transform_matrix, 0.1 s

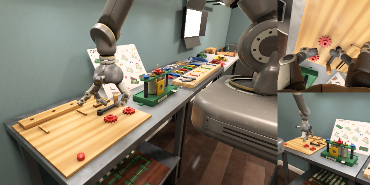R 516 108 82, 0 -1 -100, 89 46 -1, 35, tips 0 -30 158, 30 123 159, 0 28 160, -30 125 157. Base. Camera 25 496 384, 61 -70 -37, -75 -66 0
matrix: -0.457 0.889 -0.004 0.516 0.889 0.457 -0.011 0.108 -0.008 -0.009 -1.000 0.082; gripper: 0.035; thumb: 0.000 -0.030 0.158; index: 0.030 0.123 0.159; middle: 0.000 0.028 0.160; ring: -0.030 0.125 0.157
base: 0.000 0.000 0.000

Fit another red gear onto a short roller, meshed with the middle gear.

matrix: -0.460 0.888 -0.002 0.516 0.888 0.460 -0.002 0.113 -0.001 -0.003 -1.000 0.064; gripper: 0.034; thumb: 0.000 -0.031 0.159; index: 0.030 0.125 0.156; ring: -0.030 0.124 0.157
